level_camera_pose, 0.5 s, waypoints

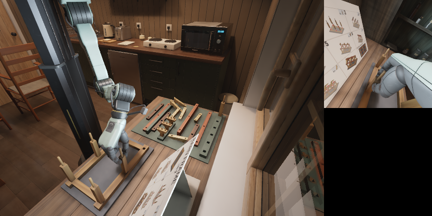R -172 518 393, 14 99 -10, -53 -1 -85, 5, tips 20 38 148, 21 71 150, 8 54 76, -13 45 71. Base. Camera 594, -1 57 82, 100 2 0
R457629348514599490447499415005t500500500i500500500m500500500r500500500 B500500500

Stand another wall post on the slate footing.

R457629348514599490447499415021t500488500i498513500m500500502r500501505
